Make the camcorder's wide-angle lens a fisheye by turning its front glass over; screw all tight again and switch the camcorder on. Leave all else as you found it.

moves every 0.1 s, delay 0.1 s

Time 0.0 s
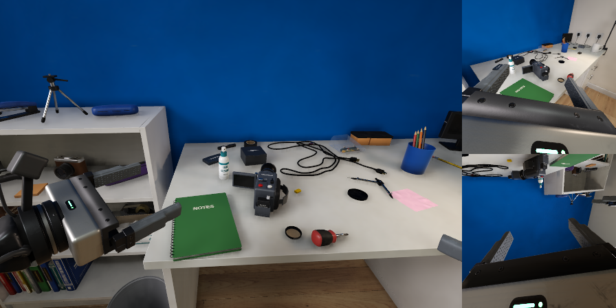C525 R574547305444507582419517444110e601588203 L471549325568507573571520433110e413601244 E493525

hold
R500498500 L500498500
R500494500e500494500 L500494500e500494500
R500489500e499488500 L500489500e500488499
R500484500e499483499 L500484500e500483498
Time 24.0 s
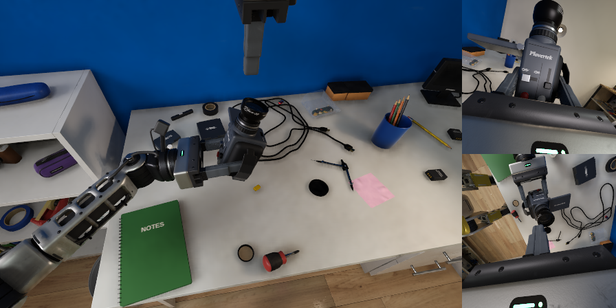C550 R508543326500600499490501600000e566479285 L506586324598484512510485402068e414592256 E503550

R494502502 L501489505508487490500
R494502503 L500490505508486491500
R494503503 L500491505508485492500
R494503502 L500491505507484493500
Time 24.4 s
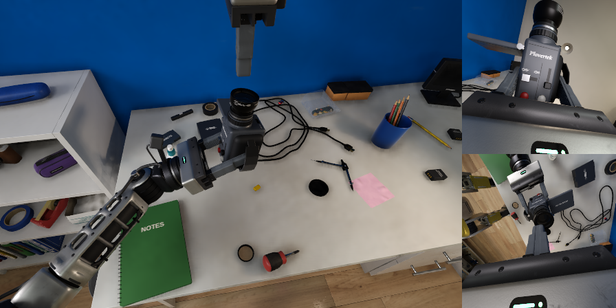C550 R505544327500600499490501600000e564480287 L506582327590467529529495404068e424598247 E503550

R494502502 L500491505506484493500
R494502502 L500491505506485493500
L500494503504491496500
L500497501501497499500
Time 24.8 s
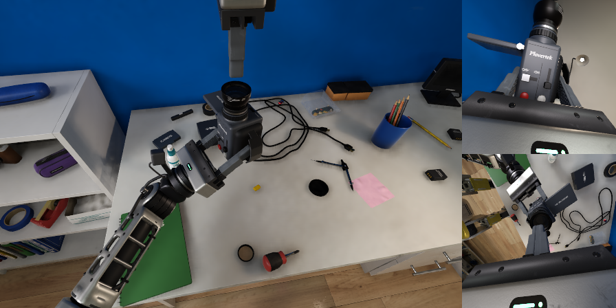C550 R503545328500600499490501600000e561481288 L506578329577454545551500414068e437602237 E503550

hold
R500500500
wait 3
L501499499
hold
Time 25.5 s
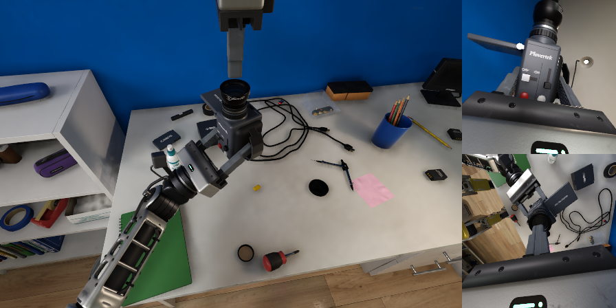C550 R502545328500600499490501600000e561481288 L506578329575453547553500415068e438602236 E503550

hold
hold
R501503500500507501500
R501505501500513500500
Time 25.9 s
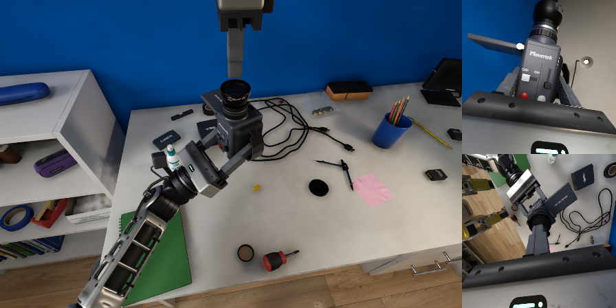C550 R502545328500600499492501600000e561481288 L506578329575454547553500415068e438602236 E503550

R501506501500515500500
R501507500500515500500
R501508500500513500500
R501509500500510500500
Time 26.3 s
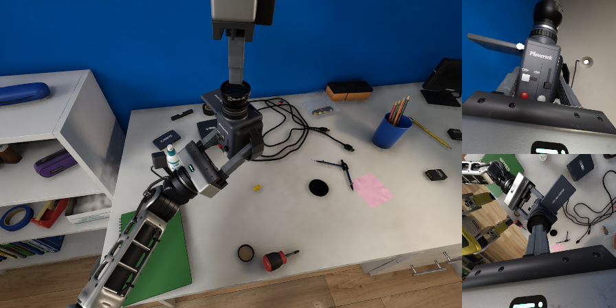C550 R503548329500600499514501599000e561480287 L506578329575454547553500415068e438602236 E503550

R500509500500505500500
R500507500
R500504500
hold
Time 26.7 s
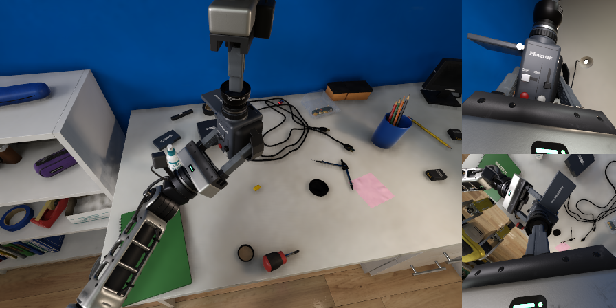C550 R503552329500600499521501598000e560481288 L506578329575454547553500415068e438602236 E503550

hold
hold
R500500500500498500517
R500500500500496500500
R500500500500492500500
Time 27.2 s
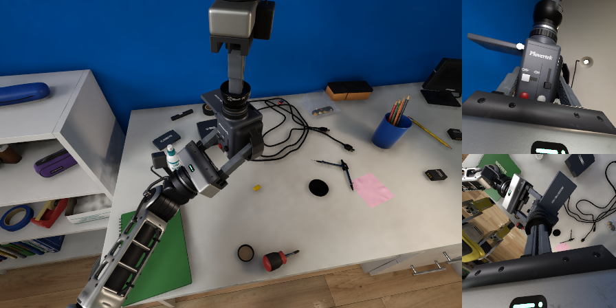C550 R503552329500600499519501598012e560481288 L506578329575454547553500415068e438602236 E503550

R500500499500486500500 L500498500501500499500
R500500500500471500500
R501500500500456500500
R501501500501450501500
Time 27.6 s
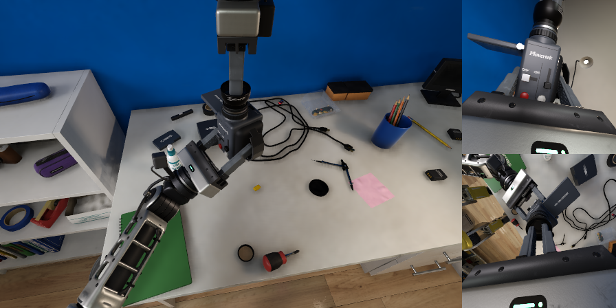C550 R503552329500600499493501600013e562483289 L506578329575453547553500415068e439602236 E503550

R500501500501448501500
R500500500500448500500e504509506
R500500500500449500500
R500501500500449500500
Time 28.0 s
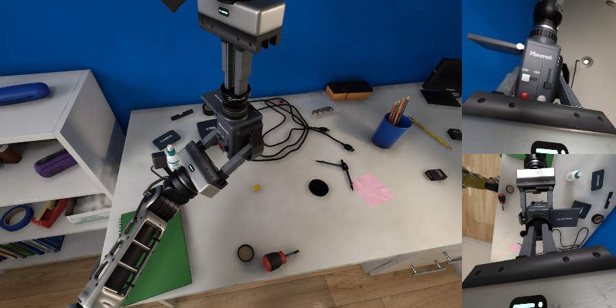C550 R503552329500600499425500566013e565488292 L506578329575453547553500415068e438602236 E503550

R501501500500448500500
R501501500500448500500
R500501499500449501500
R500501499500449501500
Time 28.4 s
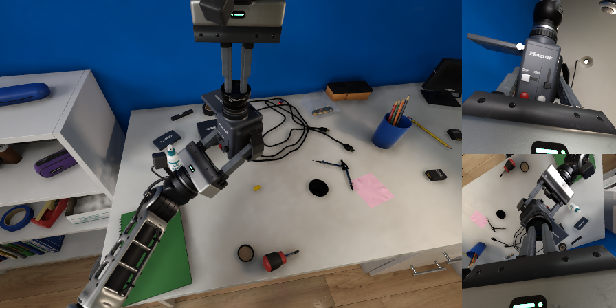C550 R503552329500600499400500493014e567493295 L506578329575454547553500415068e438602236 E503550

R500501500501449500500
R501501500501449500500e501507503
R501501500500448500500
R500501499500448500500
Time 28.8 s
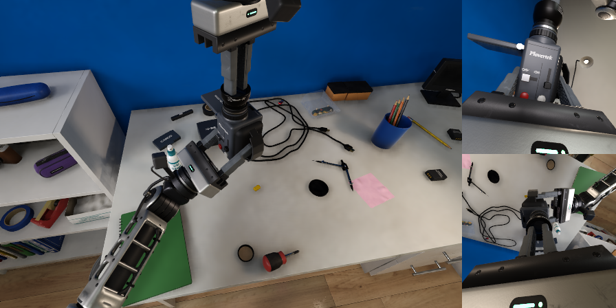C550 R503552329500600500434500425017e568497297 L506578329575453547553500415068e439602236 E503550

R500501499500449500500
R500502499499449500500
R500502499499448500500
R500502499500448500500
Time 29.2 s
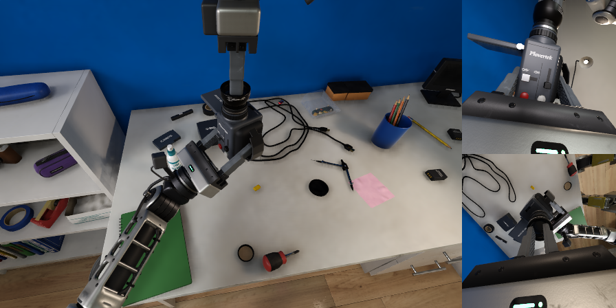C550 R503551329500600500497500400017e569501299 L506578329575453547553500415068e439602236 E503550

R500501499500448500500e500505502
R500501499500448500500
R500502499500449500500
R500502498499449500500
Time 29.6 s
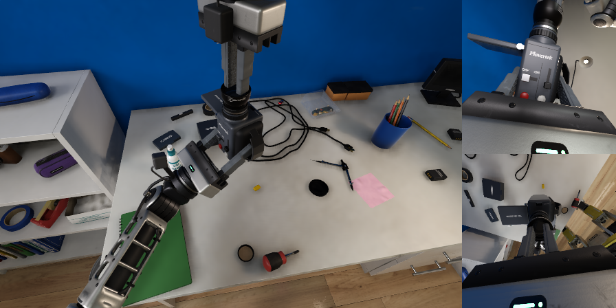C550 R503551329499600500576501435018e569504300 L506578329575453547553501415068e439602236 E503550

R500502498499448499500
R500502499500448499500
R500502499500448500500
R501502498499449500500
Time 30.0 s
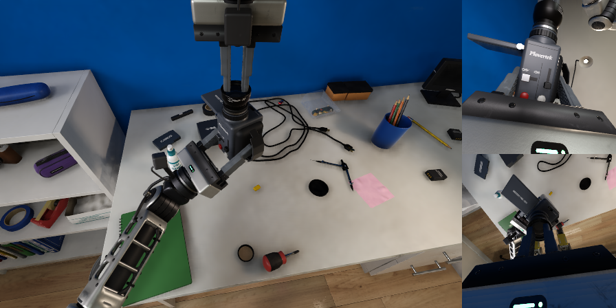C550 R503552329499600500600501509018e569508301 L506578329575453547553501415068e439602236 E503550

R501502499500452499500e499503501
R500502499500470499500
hold
hold
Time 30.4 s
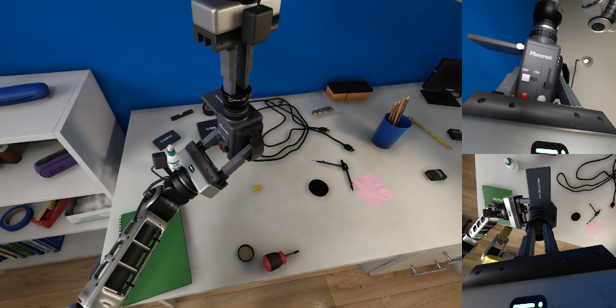C550 R503552329499600500574501567017e569509301 L506578329575454547553501415068e438602236 E503550

hold
R501502499500502499483
R501502499500505499500
R501501500499509500500
